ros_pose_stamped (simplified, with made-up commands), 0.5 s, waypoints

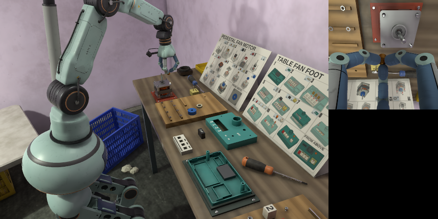R 437 243 148, 1 -1 -100, 51 86 0, 10, tips 0 -14 133, 10 6 133, -12 6 133. Base. Camera 107 -934 633, 20 84 -50, 95 -29 -9
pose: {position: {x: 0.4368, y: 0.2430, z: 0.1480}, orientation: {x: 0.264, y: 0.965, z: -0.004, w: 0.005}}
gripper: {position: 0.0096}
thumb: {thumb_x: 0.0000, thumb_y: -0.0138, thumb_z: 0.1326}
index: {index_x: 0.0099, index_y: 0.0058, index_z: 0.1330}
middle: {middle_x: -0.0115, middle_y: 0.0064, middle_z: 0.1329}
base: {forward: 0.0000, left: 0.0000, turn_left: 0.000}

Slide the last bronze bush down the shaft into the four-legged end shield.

pose: {position: {x: 0.4065, y: 0.2795, z: 0.1525}, orientation: {x: 0.264, y: 0.965, z: -0.003, w: 0.001}}
gripper: {position: 0.0000}
thumb: {thumb_x: 0.0000, thumb_y: -0.0088, thumb_z: 0.1296}
index: {index_x: 0.0029, index_y: 0.0018, index_z: 0.1280}
middle: {middle_x: -0.0041, middle_y: 0.0025, middle_z: 0.1278}
base: {forward: 0.0001, left: -0.0002, turn_left: 0.000}
